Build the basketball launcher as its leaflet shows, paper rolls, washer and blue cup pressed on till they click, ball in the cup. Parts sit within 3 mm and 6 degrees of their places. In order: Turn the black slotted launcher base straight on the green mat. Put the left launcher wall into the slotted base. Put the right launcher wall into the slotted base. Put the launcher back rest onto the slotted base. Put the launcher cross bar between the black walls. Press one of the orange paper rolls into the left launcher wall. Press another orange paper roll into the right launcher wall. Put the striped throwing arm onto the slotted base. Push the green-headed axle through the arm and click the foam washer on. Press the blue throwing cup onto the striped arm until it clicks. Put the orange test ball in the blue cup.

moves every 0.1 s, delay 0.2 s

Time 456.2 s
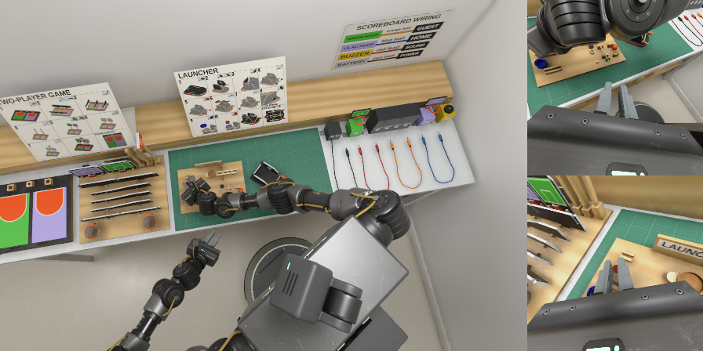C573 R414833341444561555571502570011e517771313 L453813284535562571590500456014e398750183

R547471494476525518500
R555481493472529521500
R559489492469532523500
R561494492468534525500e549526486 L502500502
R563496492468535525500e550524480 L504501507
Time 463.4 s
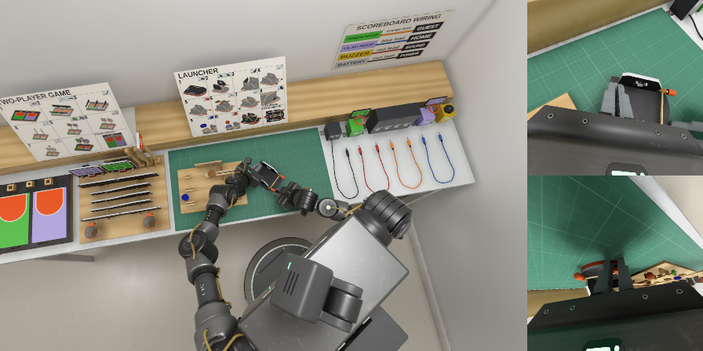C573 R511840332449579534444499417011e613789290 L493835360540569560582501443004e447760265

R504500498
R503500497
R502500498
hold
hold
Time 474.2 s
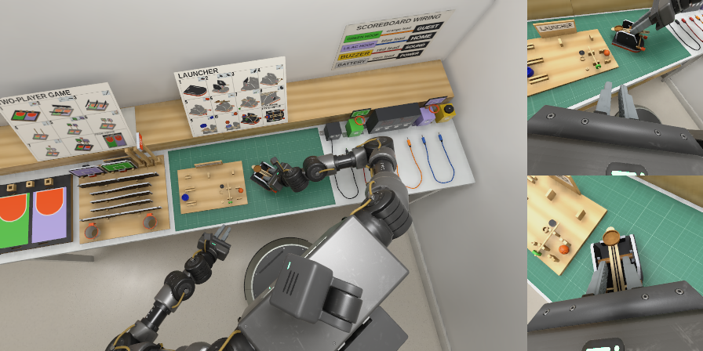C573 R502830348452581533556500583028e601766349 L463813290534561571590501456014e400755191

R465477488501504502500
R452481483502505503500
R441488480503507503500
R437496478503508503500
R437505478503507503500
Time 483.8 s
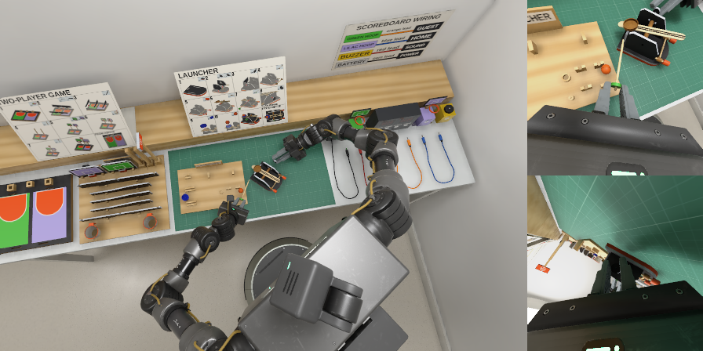C573 R510835366421550464561567458017e601761354 L476831320527575561591501459017e419769226

L505507500500508500500
hold
hold
hold
hold
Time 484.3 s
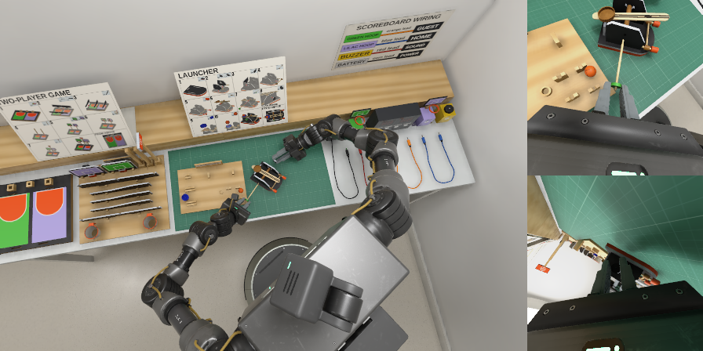C573 R510835366421550464561567458017e601761354 L480835320538575554582500443017e419767232

L502500501
L503500503
L503500504500501500500
L502499504
L502499503
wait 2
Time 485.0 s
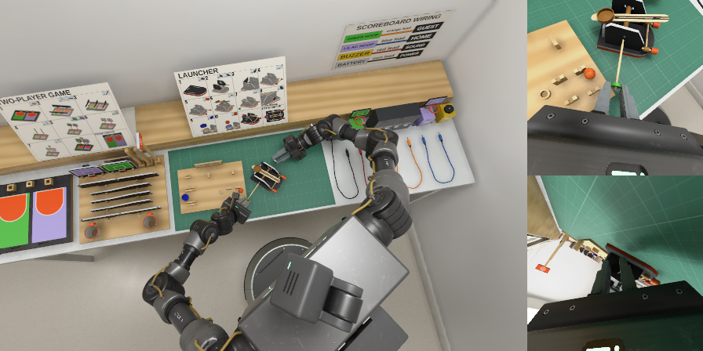C573 R510835367421550464561567458017e601761354 L481835321538575554582500442017e420767233

hold
L501500502
L503500504
L505500506
L505500507
L505500508500500501500
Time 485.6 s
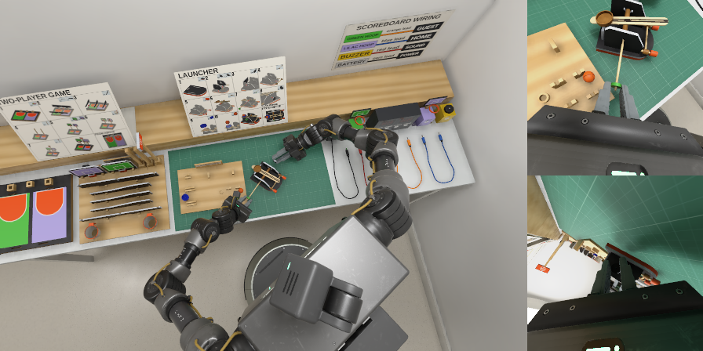C573 R510835366421550464561567458017e601761354 L482835323538575554582500442017e421767234

L505499508
L505499507
L503500506
hold
hold
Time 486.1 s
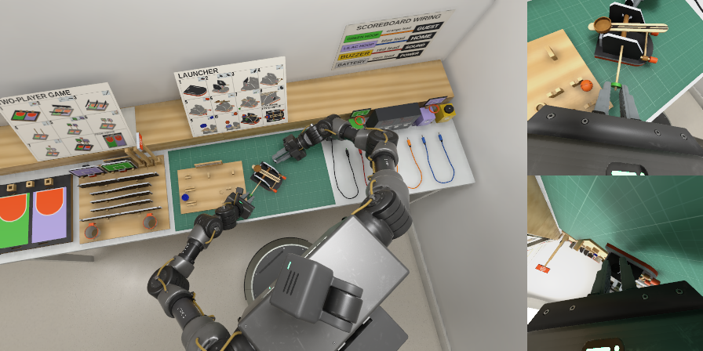C573 R510835367421550464561567458017e601761354 L484835326538575554582501442017e423767238

hold
L503500503
L505500507
L508500511
L510500514
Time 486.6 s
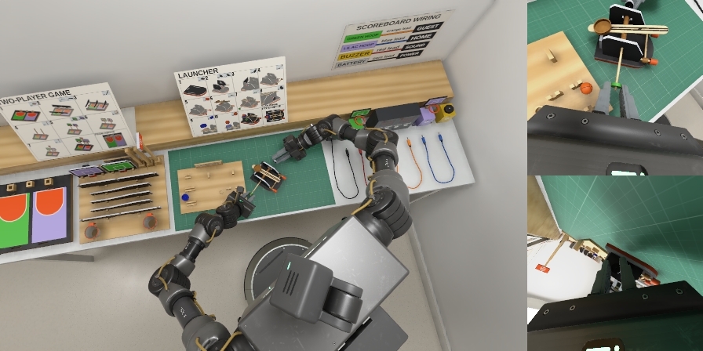C573 R510835366421550464561567458017e601761354 L485835328538575554582501442017e424767239

L512499516
L511499517
L510499515
L509500512
L507500509
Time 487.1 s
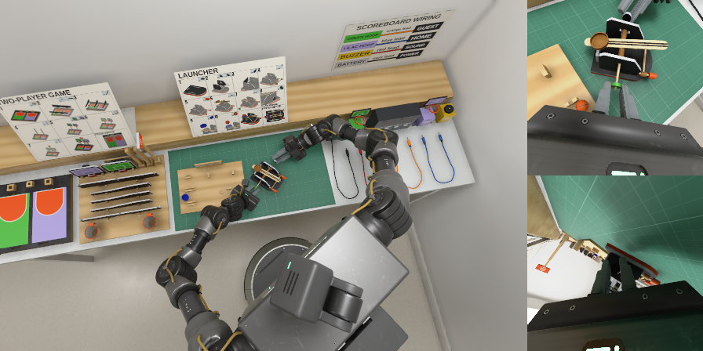C573 R510835367421550464561567458017e601761354 L490835335538575554582501442017e429767245

L506500508
L505500507
L505500507
L504500506
L503500505
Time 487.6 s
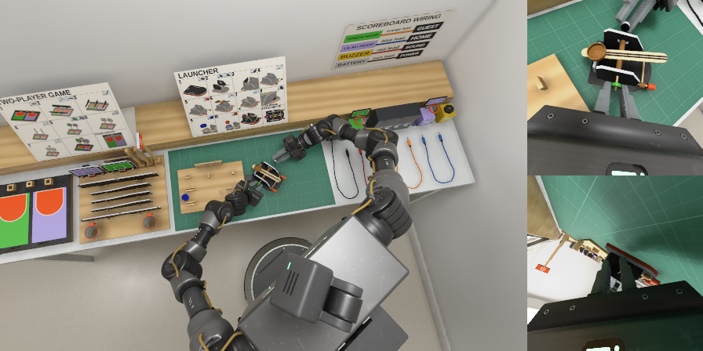C573 R510835366421550464561567458017e601761354 L493835339538575554582501442017e433766250

hold
L501500501
hold
hold
hold
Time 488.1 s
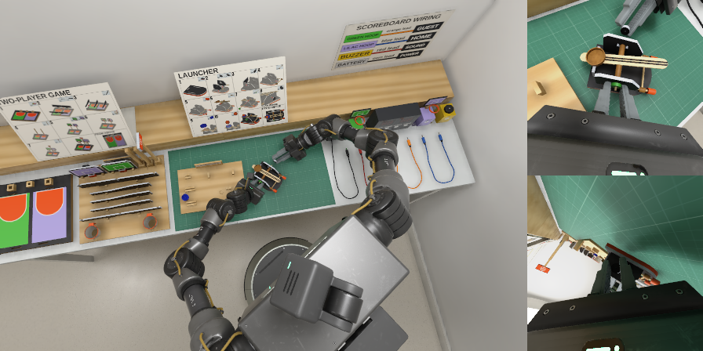C573 R510835367421550464561567458017e601761354 L494835341538575554582501442017e435766252

R499499498
R497499495
R495499493
R495499492
R495499492
R496499493499500500500
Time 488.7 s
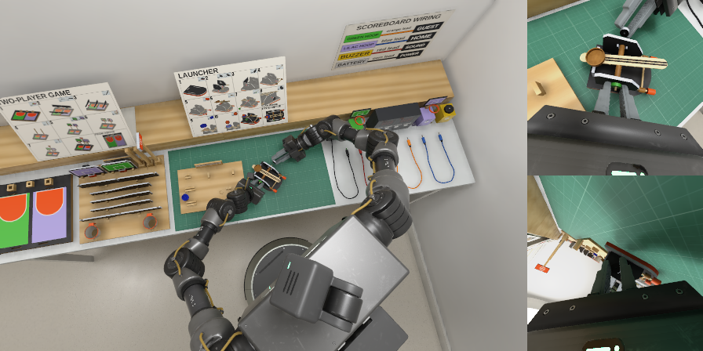C573 R509835365421550464561567458017e601762353 L494835341538575554582501442017e435766252

hold
hold
hold
R500500499
R499500498
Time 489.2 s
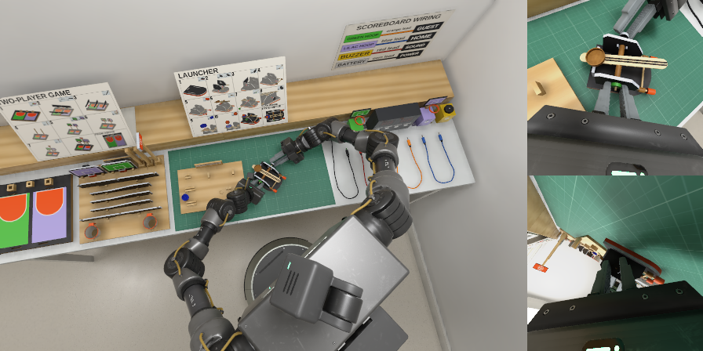C573 R507834363421549464561567457017e602762353 L494835341538575554582501442017e435766252

R498500497
R497500496
R497499496
R497499496
R497499496
R497500495
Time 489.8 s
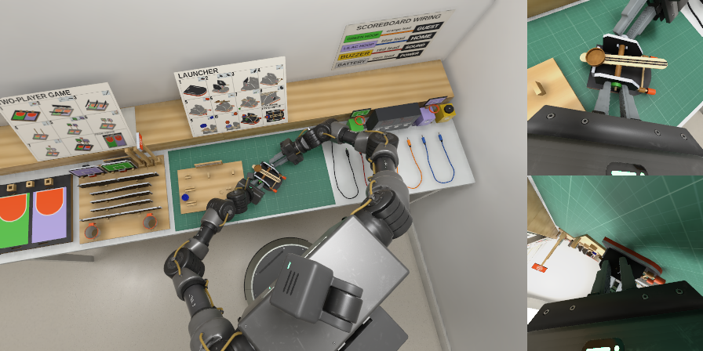C573 R507834362421549464561567457017e602763352 L494835341538575554582501442017e435766252

R497500495
R497500495
R497500495
R497500496
L501499501
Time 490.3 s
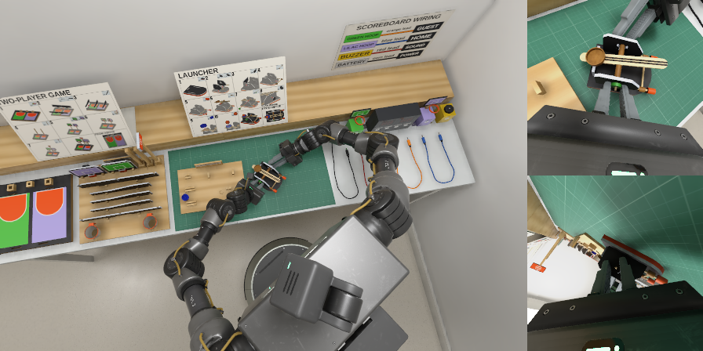C573 R505834360421550464561567457017e602763352 L494835340537575554582501442017e435766251

R498500498
R499500499
R501500500
R502500501
R502500502
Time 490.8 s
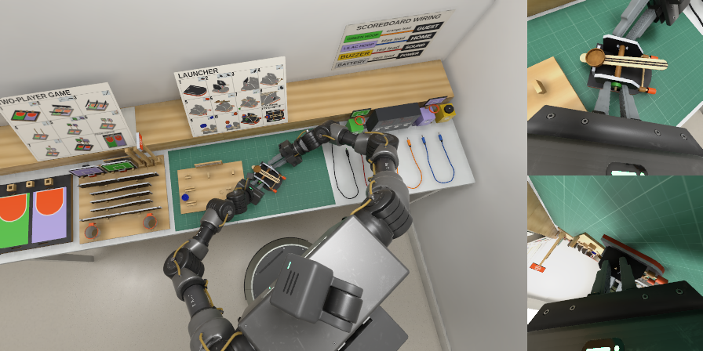C573 R505834360421550464561567458017e602763352 L494835340537576554582501442017e435766251

R502500503
hold
hold
hold
R501499501501500500511 L499500499500500500511
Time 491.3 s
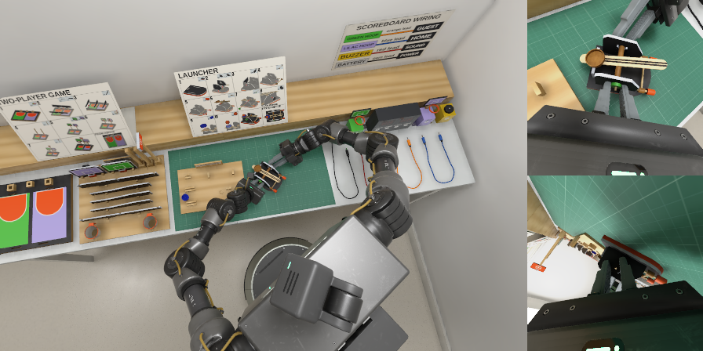C573 R506834360421549464561567457017e602763352 L494835341538575554582501442017e435766252

hold
hold
hold
hold
hold
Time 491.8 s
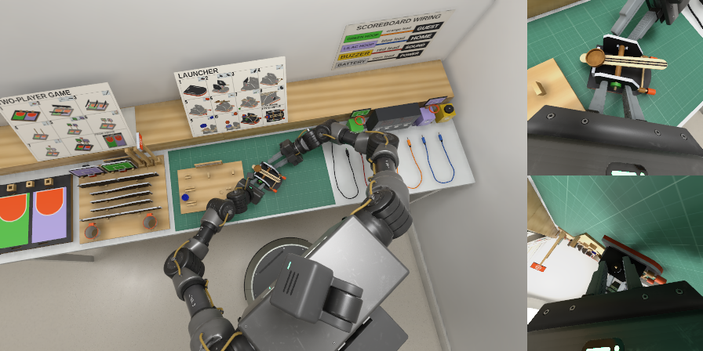C573 R506834361421549464561567458028e602763352 L494835341538575554582501442028e435766252

R501497502 L498497497500500500516
R503493505 L496492495
R507485508505498501500 L491483491
R510479510511496503500 L484476489500499499500
R514475510521492506500 L473471487502497499500e471494479
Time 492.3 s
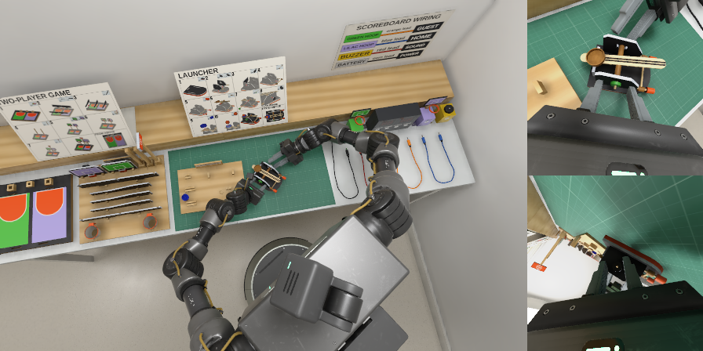C573 R507833361421549464561567458028e602762352 L494834340538575554582501442044e434766251

R516475508529488508500 L462471486503495498500
R518480505538484510500 L450476484504494498500
R518484503543482512500 L441482485505493497500
R518490502546481512500 L435489485506492497500
R517492503546480511500 L432493485507491497500
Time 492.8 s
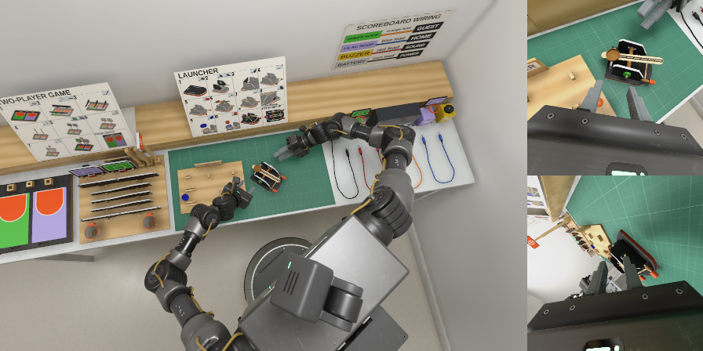C573 R513823366421554472557582495028e614753354 L480821334536573559585501447044e420762241

R518492503547479509500 L431496484507491497500
R518490503547478507500 L432500484507491497500
R519488502547478505500 L431503484506491497500
R518487503546479503500 L432506484506491497500
R516488503543481502500 L433509485506491497500
